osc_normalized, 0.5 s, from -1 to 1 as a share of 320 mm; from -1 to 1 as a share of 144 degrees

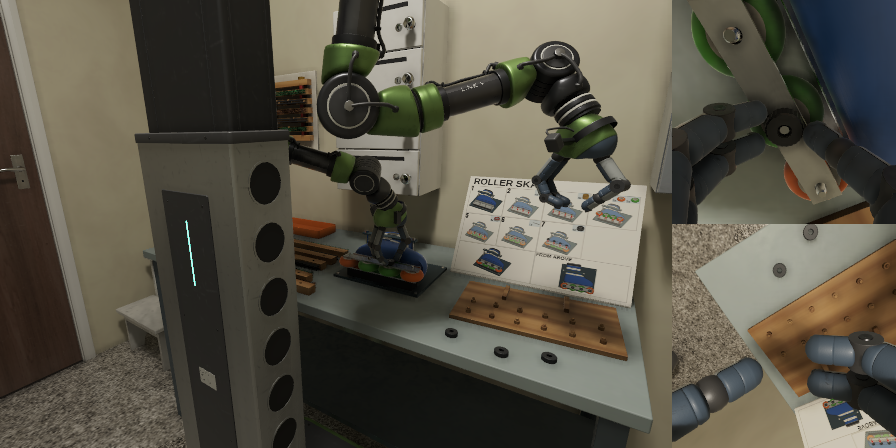R 219 -502 280, 0 0 -100, 40 92 0, 24, tips 0 -21 129, 12 20 131, -12 20 131. L 322 -108 85, 0 0 -100, 84 -54 0, 23, tips 0 21 145, 12 -19 146, -12 -19 146. Base. Camera -499 -523 426, 79 56 -26, 58 -82 -3

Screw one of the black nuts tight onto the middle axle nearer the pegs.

[0.000, 0.000, 0.000, 0.000, 0.000, 0.000, 0.62, 0.000, 0.000, 0.000, 0.000, 0.000, 0.000, 0.000, 0.000, 0.000, 0.000, 0.003, 0.000, -0.002, 0.001, 0.399, 0.62, 0.000, 0.000, 0.000, 0.000, 0.000, 0.000, 0.000, 0.000, 0.000, 0.000, 0.000, 0.000]
